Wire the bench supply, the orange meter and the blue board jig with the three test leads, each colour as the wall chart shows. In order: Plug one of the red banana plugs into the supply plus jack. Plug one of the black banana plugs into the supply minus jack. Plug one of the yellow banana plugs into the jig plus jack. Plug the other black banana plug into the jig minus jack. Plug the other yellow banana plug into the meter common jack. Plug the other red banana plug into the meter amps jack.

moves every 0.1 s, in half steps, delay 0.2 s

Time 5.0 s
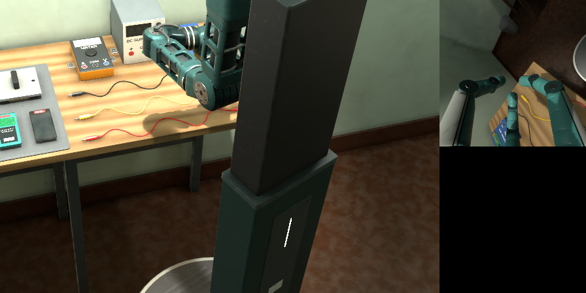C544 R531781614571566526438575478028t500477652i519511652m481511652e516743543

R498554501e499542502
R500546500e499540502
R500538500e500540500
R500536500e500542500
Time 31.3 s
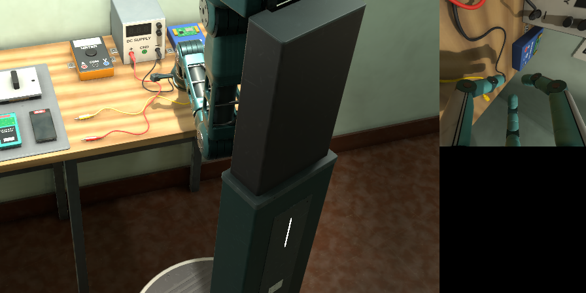C544 R505808640515549586523414545036t500474652i523513652m477513653e519776537

R521498488485442436500
R520498490483442434500
R517498493480442433500
R517498495476446432500
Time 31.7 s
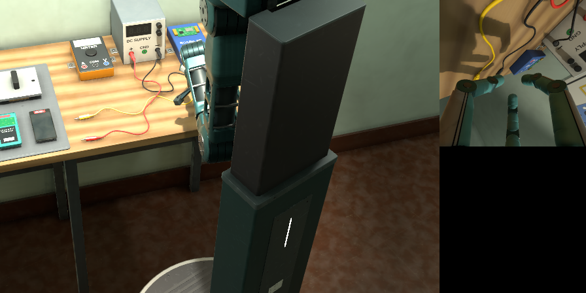C544 R510808637500553585461422549036t500474652i523513652m477513653e520776534

R514498498472448431500
R513498500469452430500
R509498504467456430500
R506498505466462433500
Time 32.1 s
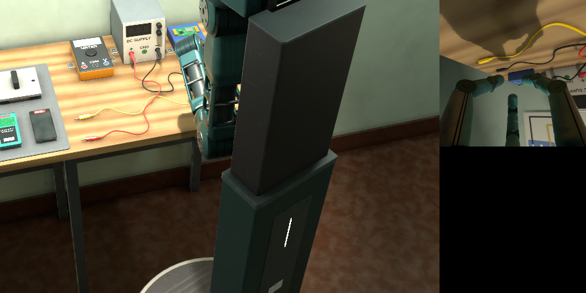C544 R514808636498569572413464533036t500474652i523513652m477513653e519776537

R504500507466466433500
R505500509464472433500
R503502510464476435500t500502500i498499500m503499500
R503504510465482437500t500503499i496498498m504497498
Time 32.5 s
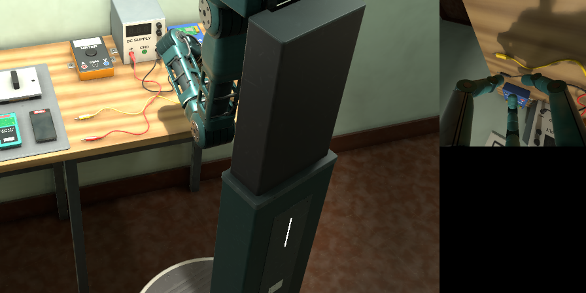C544 R516808636519581555402518508036t500474652i523513652m477513653e515776546

R503506510465486437500t500511496i486492494m514492494
R505514509468490439500t500501500i498499500m502499500
R507522508471494444500t500506498i492495497m508495497
R510530507478498461500t500496502i505503503m495503503
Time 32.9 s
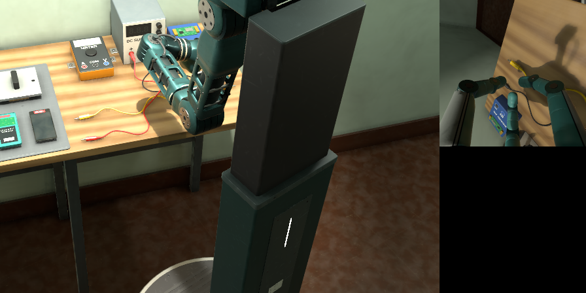C544 R517809638552576538422561485019t500481650i515509649m485508649e508774556

R514534504488500481500
R511524501
R504508501500500500500t500499501
R500500500
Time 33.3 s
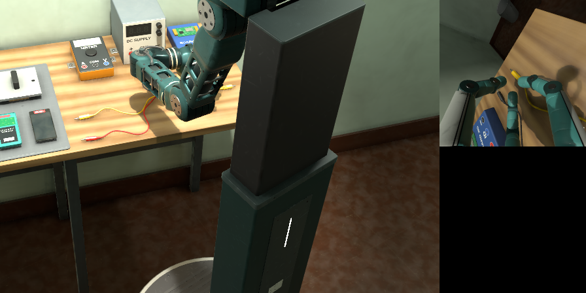C544 R520815639570565529440576475025t500478652i518510652m482510652e503771564

hold
R502504501
R516520506
R529534512500498500500t500502500i498499500m502499500
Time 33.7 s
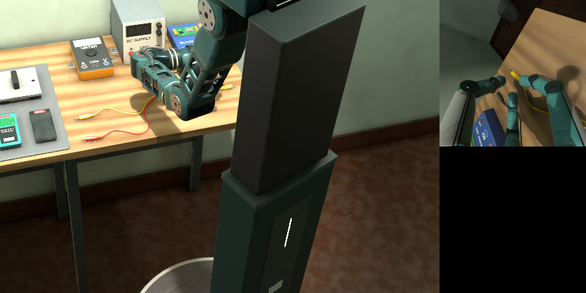C544 R520815639570565529439576475027t500478652i519511652m481511652e503771564

R531534514t500504498i496497498m504497498
R526526511t500502500i499499500m501499500
R514518506t500501500i499499500m501499500
R504514501t500509496i489493494m512493494
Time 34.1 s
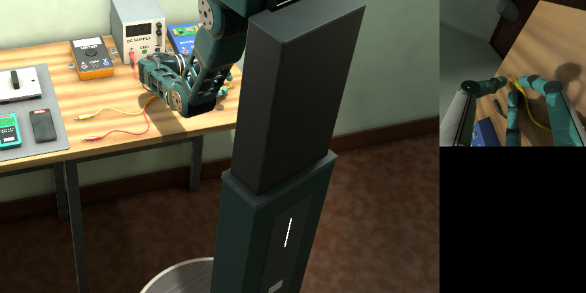C544 R526821642570565529440576474022t500480652i516509651m484509651e504771566

Rt500520490i477487485m523487485
R500508500t500523487i473484480m527484480
Rt500514492i477487484m523487484
Rt500506496i477487483m523487483
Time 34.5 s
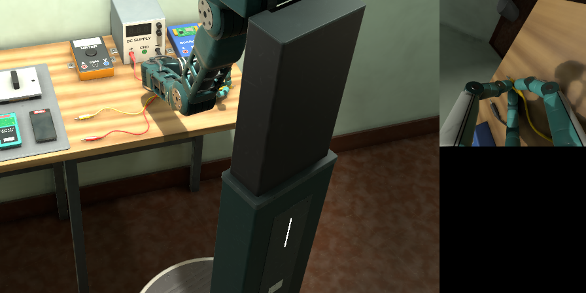C544 R527823642570565530440576475003t500495645i511506648m490506648e504770568

Rt500508494i474485479m526485479
hold
hold
R500484500500504508500t500508495
R499464502503508518500
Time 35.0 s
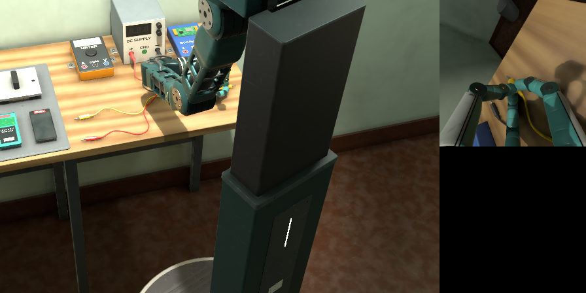C544 R527823642570565530440576475000t500498643i510506648m490506648e504770568

R493458510508516533500
R486466517510526547500
R479474527510530555500
R472478533509530558500
